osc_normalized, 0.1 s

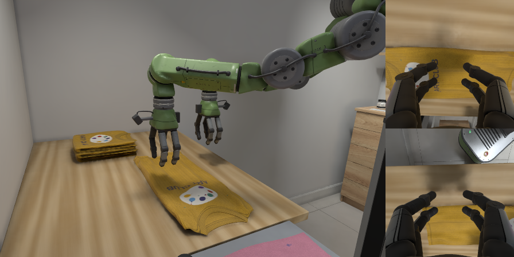R 541 -9 93, -1 0 -100, -71 70 1, 51, tips 18 -33 146, 18 34 147, -18 34 146, -18 -33 147. L 607 250 99, 0 0 -100, 71 -70 0, 50, tips 18 33 146, 18 -33 147, -18 -34 146, -18 33 146. Base. Camera 308 901 379, 30 -92 -26, -95 -31 3

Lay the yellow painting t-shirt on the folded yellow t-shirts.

[-0.019, 0.094, -0.002, 0.000, 0.000, 0.000, 0.19, 0.000, 0.000, 0.000, 0.000, 0.000, 0.000, 0.000, 0.000, 0.000, 0.000, 0.000, 0.000, 0.005, 0.010, -0.006, 0.000, 0.000, 0.000, 0.21, 0.000, 0.000, 0.000, 0.000, 0.000, 0.000, 0.000, 0.000, 0.000, 0.000, 0.000, 0.000, 0.000, 0.000, 0.000]
